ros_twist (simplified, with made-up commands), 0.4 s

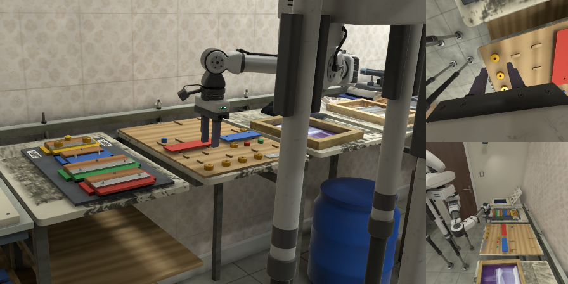R 578 11 93, 1 3 -100, 100 -4 1, 43. Base. Camera -467 753 478, 78 -56 -29, -58 -82 3

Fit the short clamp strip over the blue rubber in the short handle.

twist: {linear: {x: -0.010, y: -0.242, z: 0.001}, angular: {x: -0.03, y: -0.01, z: -0.04}}
gripper: {position: 0.043}
cmd_vel: {linear: {x: 0.000, y: 0.000}, angular: {z: 0.000}}
